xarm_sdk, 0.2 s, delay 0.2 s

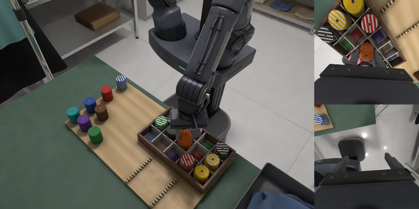R 281 -301 261, 0 0 -100, 0 -100 0, 110. L 442 334 96, 0 0 -100, 76 -65 0, 44. Base. Camera 806 611 780, -43 -49 -76, -75 66 -1
right.set_servo_cartesian([281.4, -300.6, 260.9, 180.0, 0.1, 0.0])
right.set_gripper_position(850)
left.set_servo_cartesian([442.4, 334.0, 96.0, -179.9, 0.1, 49.4])
left.set_gripper_position(337)
base.move(0.0, 0.0, 0.0)

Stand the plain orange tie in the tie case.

right.set_servo_cartesian([281.1, -300.5, 261.0, 180.0, 0.0, 0.0])
left.set_servo_cartesian([442.1, 334.1, 72.4, -179.9, 0.1, 49.4])
left.set_gripper_position(437)
